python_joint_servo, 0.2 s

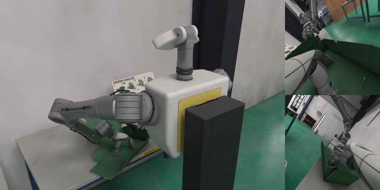R joints 53 56 -96 83 -12 44 55, 526 -153 879, -5 41 -91, -11 90 41, 40, tips 30 104 101, 29 155 105, 5 165 110, -21 154 108. L joints 68 41 -114 86 -39 10 103, 524 50 816, 1 -1 -100, -10 99 -1, 99, tips 9 6 134, 25 -107 136, 4 -111 134, -11 -109 131. Torso joints 834. Base. Camera -629 612 1726, 79 -48 -39, -53 -84 -3
right.servo_j([0.922, 0.983, -1.669, 1.442, -0.207, 0.773, 0.954])
right.gripper.move(0.040)
right.move_thumb(0.030, 0.104, 0.101)
right.move_index(0.029, 0.155, 0.105)
right.move_middle(0.005, 0.165, 0.110)
right.move_ring(-0.021, 0.154, 0.108)
left.servo_j([1.195, 0.713, -1.989, 1.499, -0.679, 0.183, 1.792])
left.gripper.move(0.099)
left.move_thumb(0.009, 0.006, 0.134)
left.move_index(0.025, -0.107, 0.136)
left.move_middle(0.004, -0.111, 0.134)
left.move_ring(-0.011, -0.109, 0.131)
torso.move(0.834)
base.move(0.000, 0.000, 0.000)

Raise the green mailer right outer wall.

right.servo_j([0.947, 1.062, -1.668, 1.502, -0.212, 0.751, 1.003])
right.move_middle(0.005, 0.166, 0.110)
left.servo_j([1.186, 0.705, -1.994, 1.487, -0.679, 0.193, 1.787])
left.gripper.move(0.097)
left.move_thumb(0.009, 0.004, 0.134)
left.move_middle(0.007, -0.108, 0.136)
left.move_ring(-0.011, -0.110, 0.131)
